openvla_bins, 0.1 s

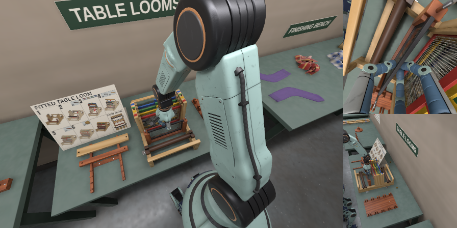R -31 61 729, 0 62 78, -37 -73 58, 10, tips 0 -18 147, 8 7 146, -9 6 145. Base. Head -31 54. Camera 778, 0 -59 -81

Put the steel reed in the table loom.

128 128 128 128 128 128 43 128 129 128 128 128 128 127 128 128 128 128 128 128 128
